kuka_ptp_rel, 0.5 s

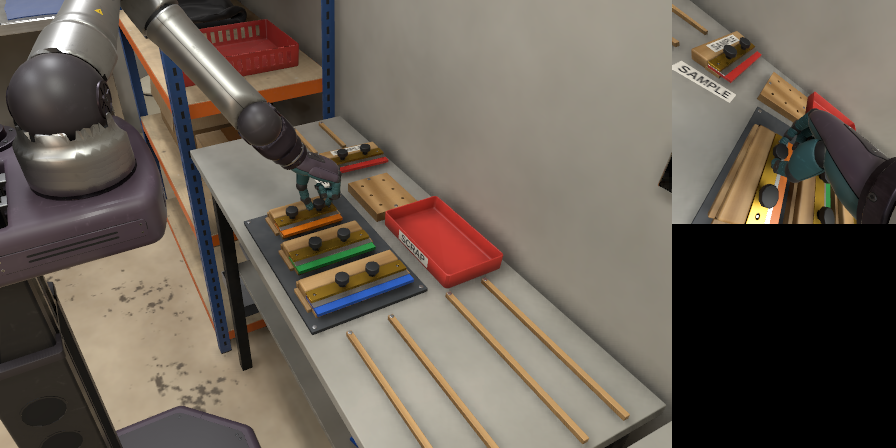R joints -67 77 -51 122 151 36 -89, 465 104 901, 0 0 -100, 100 -8 0, 13, tips 15 27 125, 15 66 125, 6 43 74, -10 40 66, -21 39 60. Torso joints 837. Base. Camera 76 -731 1552, 36 71 -61, 89 -46 0

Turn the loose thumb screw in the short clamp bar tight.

GRIP(0.0)
SET_thumb({thumb_x 5.0, thumb_y 40.8, thumb_z -19.5})
SET_index({index_x 7.4, index_y -36.6, index_z -19.9})
SET_middle({middle_x 0.1, middle_y -0.7, middle_z -1.7})
SET_ring({ring_x 0.1, ring_y -0.7, ring_z -1.5})
SET_little({little_x -0.3, little_y 0.6, little_z -2.6})
